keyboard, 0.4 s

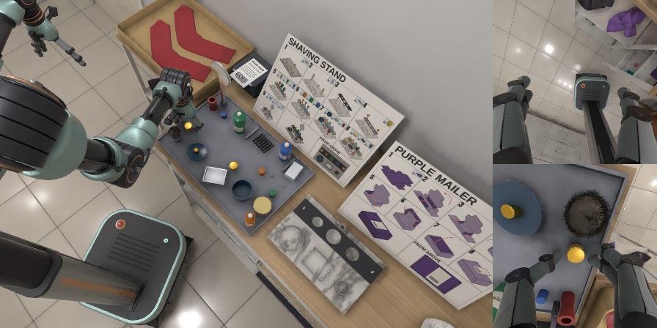R -203 998 602, 0 100 0, -85 0 52, 38, tips 0 -28 145, 12 27 146, -12 27 146. L -601 844 768, 0 100 0, 95 0 -33, 126, tips 0 75 145, 12 -74 147, -12 -74 147. Base. Camera 1032, 0 91 41, 100 0 0

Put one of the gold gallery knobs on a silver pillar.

R> x5 thumb 0 5 0 index 0 -4 0 middle 0 -5 0
